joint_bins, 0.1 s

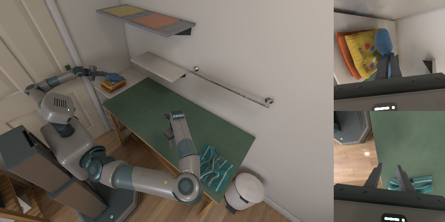R joints 129 65 -114 120 -71 92 -24, 475 -370 154, 0 0 -100, 97 -25 0, 45. L joints 114 97 -105 113 -112 44 -63, 604 616 170, 86 3 -52, 52 2 86, 8. Torso joints 535. Base. Camera 57 -659 995, 52 45 -73, 67 -75 2

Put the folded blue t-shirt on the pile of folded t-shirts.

128 128 128 128 128 128 128 90 126 131 127 131 125 125 129 9 128 128 128 128
